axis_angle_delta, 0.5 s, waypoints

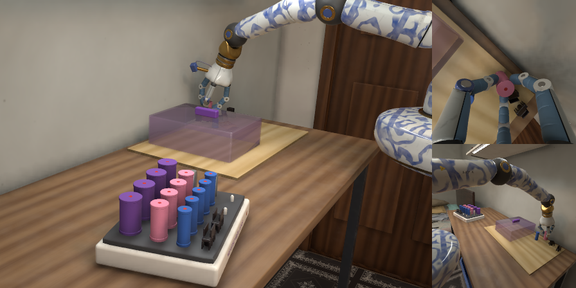R 782 -20 66, 35 -1 -94, 23 -97 9, 24, tips 0 -19 146, 17 10 146, -18 10 146. Base. Camera -3 1322 445, 46 -83 -31, -86 -50 6

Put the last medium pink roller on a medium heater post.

position: -2.2 3.7 8.5; rotation: -0.11 0.22 0.97 10.0; gripper: 0.9; thumb: 0.0 1.0 -0.5; index: -1.1 -0.6 -0.5; middle: 1.3 -0.8 -0.7
